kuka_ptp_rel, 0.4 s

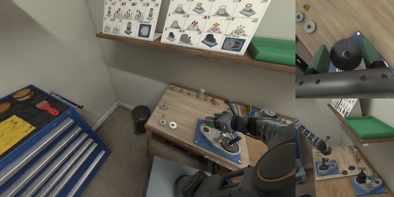R joints 35 -5 134 55 58 64, 392 -72 942, 49 51 -71, 73 -69 0, 67. Torso joints 379. Base. Camera 17 189 1408, 67 19 -72, 28 -96 0

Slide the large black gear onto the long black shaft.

PTP_REL {A1 14.85, A2 -0.65, A3 -6.01, A4 -7.42, A5 13.63, A6 -2.75}
GRIP(56.8)
